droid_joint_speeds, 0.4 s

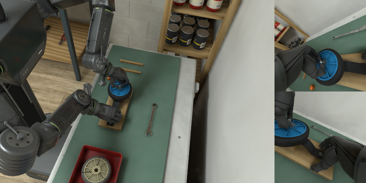R joints 94 40 -122 126 -154 54 -57, 454 -53 47, 1 37 -93, 100 -1 0, 65, tips 13 1 105, 18 78 105, 4 78 105, -10 79 101, -23 80 90. L joints 118 10 -130 116 74 -75 140, 465 60 100, 0 0 -100, -82 -57 0, 4, tips 14 -27 91, 15 -50 92, 6 -36 63, -8 -34 55, -18 -33 50. Torso joints 725. Base. Camera 636 -547 886, -9 60 -79, 98 21 5

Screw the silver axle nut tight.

[0.01, 0.00, 0.00, 0.00, 0.01, 0.00, 0.00, 0.19, 0.000, 0.000, 0.000, 0.000, 0.000, 0.000, 0.000, 0.000, 0.000, 0.000, 0.000, 0.000, 0.000, 0.000, 0.000, 0.01, 0.49, -0.08, 0.31, -0.82, 0.66, -1.07, 1.00, 0.003, -0.025, -0.014, 0.006, 0.021, -0.016, 0.000, 0.000, -0.006, 0.000, 0.000, -0.004, -0.001, 0.000, -0.004, -0.002, 0.000, 0.000, 0.000]
